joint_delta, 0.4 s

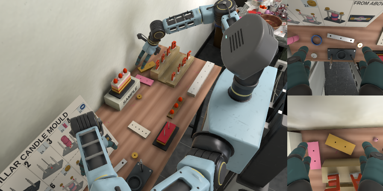R joints 110 62 -123 99 84 -60 134, 546 -340 95, 31 -3 -95, -11 -99 0, 112, tips 19 -67 131, 19 66 131, -19 67 131, -19 -67 131. L joints -21 121 25 119 -64 76 -55, 401 299 205, 0 0 -100, -6 -100 0, 112, tips 19 66 131, 19 -66 131, -19 -66 131, -19 66 131. Torso joints 684. Base. Camera 86 518 974, 31 -55 -78, -89 -46 -3

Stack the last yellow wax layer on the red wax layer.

R453469515453438484696500t500500500i500500500m500500500r500500500 L501500501500501501500500i500499500m500499500r500500500 B500500500
